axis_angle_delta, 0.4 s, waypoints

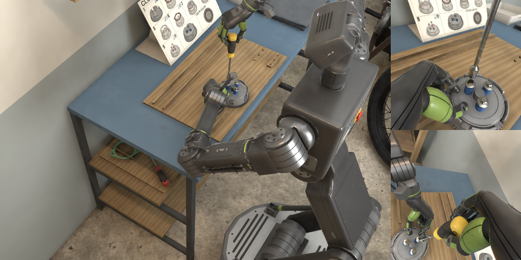R 443 -212 294, 1 -1 -100, 66 75 0, 23, tips 15 26 124, 21 66 126, 3 63 125, -13 59 122, -28 61 110. L 442 -183 56, -21 -61 -76, -94 33 -1, 10, tips 19 -28 124, 17 -63 125, 7 -44 73, -10 -41 65, -21 -39 59. Base. Camera -167 980 1434, 34 -53 -78, -84 -55 1

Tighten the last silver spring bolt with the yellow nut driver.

right position: 0.1 0.0 -0.3; rotation: 0.35 0.23 -0.91 2.1; gripper: 0.9; thumb: 0.1 1.7 -0.5; index: -0.1 -1.1 -0.4; middle: 0.0 -0.7 -0.3; ring: 0.0 0.0 0.0; little: 0.0 0.0 0.0
left position: -0.1 0.3 -1.0; rotation: 0.91 0.39 0.17 1.2; gripper: 1.3; thumb: -0.3 0.1 0.0; index: -0.1 -0.3 0.1; middle: 0.0 0.0 0.0; ring: 0.0 0.0 -0.1; little: 0.0 0.0 0.0
base: 0.0 0.0 0.0
